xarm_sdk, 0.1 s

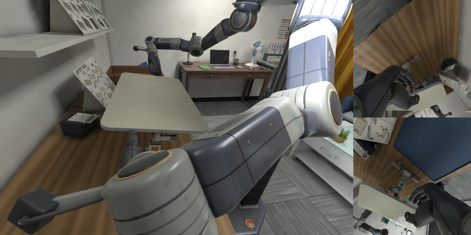R 516 -290 1070, -16 99 4, -2 4 -100, 30, tips 15 24 124, 21 69 125, 4 69 125, -13 70 122, -28 71 109. L 538 386 1070, 20 -98 2, -2 1 100, 30, tips 15 -24 124, 21 -69 125, 4 -69 125, -13 -70 121, -28 -72 109. Base. Camera 482 657 1298, -11 -86 -51, -99 9 5
right.set_servo_cartesian([515.9, -289.5, 1069.8, -87.4, 0.9, 9.2])
right.set_gripper_position(262)
right.move_thumb(15.1, 24.4, 124.2)
right.move_index(21.3, 69.0, 125.3)
right.move_middle(4.2, 69.0, 125.1)
right.move_ring(-12.6, 69.8, 121.9)
right.move_little(-27.9, 71.4, 109.4)
left.set_servo_cartesian([537.6, 386.0, 1069.7, 89.1, -0.9, 11.3])
left.set_gripper_position(264)
left.move_thumb(14.9, -24.4, 124.4)
left.move_index(20.8, -69.1, 125.0)
left.move_middle(4.0, -69.3, 125.2)
left.move_ring(-12.6, -69.6, 121.4)
left.move_little(-27.8, -71.6, 109.2)
base.move(0.0, 0.0, 0.0)

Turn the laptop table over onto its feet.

right.set_servo_cartesian([501.0, -265.6, 1046.0, -88.9, -3.9, 7.3])
right.set_gripper_position(260)
right.move_thumb(15.5, 24.9, 124.3)
right.move_index(21.3, 69.2, 125.3)
right.move_middle(4.2, 68.4, 125.1)
right.move_ring(-12.6, 69.3, 121.9)
right.move_little(-27.9, 71.1, 109.4)
left.set_servo_cartesian([536.6, 344.5, 1055.4, 88.8, -5.6, 7.7])
left.move_thumb(14.8, -24.9, 124.5)
left.move_index(20.7, -68.6, 125.1)
left.move_middle(4.1, -69.9, 125.1)
left.move_ring(-12.6, -70.0, 121.4)
left.move_little(-27.8, -71.0, 109.2)
base.move(0.0, 0.1, 0.0)
